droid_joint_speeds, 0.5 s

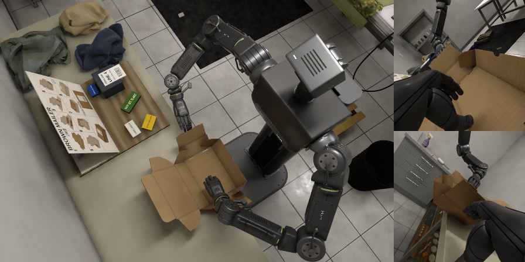R joints -23 64 -10 100 128 -54 -103, 315 -283 875, 8 39 -92, 20 90 40, 81, tips 13 -24 95, 18 101 97, 4 102 98, -10 102 95, -24 98 78. L joints 41 44 -68 107 91 -55 -57, 374 50 913, -4 -16 -99, 18 97 -17, 37, tips 13 -15 104, 18 -66 105, 3 -65 105, -10 -67 102, -23 -69 92. Torso joints 826. Base. Camera 596 178 2189, -21 -28 -94, -85 53 3

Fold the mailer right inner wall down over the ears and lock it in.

[-0.01, -0.02, 0.01, -0.01, 0.01, -0.01, -0.03, 0.00, 0.000, 0.003, 0.003, 0.000, 0.000, -0.001, -0.002, 0.000, 0.000, 0.000, 0.000, 0.000, 0.000, 0.000, 0.000, 0.15, 0.00, 0.15, -0.69, 0.67, -0.56, -0.92, 0.86, 0.003, -0.045, -0.012, 0.000, 0.025, -0.005, 0.000, 0.014, -0.003, 0.000, 0.011, 0.000, 0.000, 0.016, 0.000, 0.002, 0.000, 0.000, 0.000]
